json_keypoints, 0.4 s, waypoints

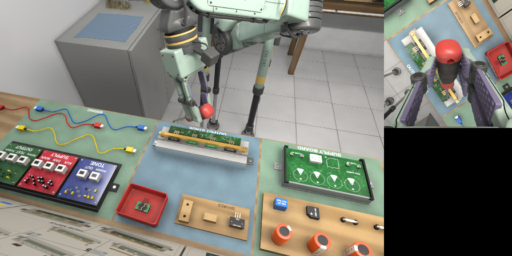R 723 51 230, 17 32 -93, 90 -44 2, 32. Camera 1102 182 622, -61 -24 -75, -36 93 -1
{"arm": {"points": [701.7, 12.8, 341.5, 699.2, 62.6, 229.3, 746.1, 39.5, 230.2]}}

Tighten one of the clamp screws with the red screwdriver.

{"arm": {"points": [646.1, -58.6, 349.8, 700.2, 1.3, 260.4, 713.5, -13.6, 260.8]}}
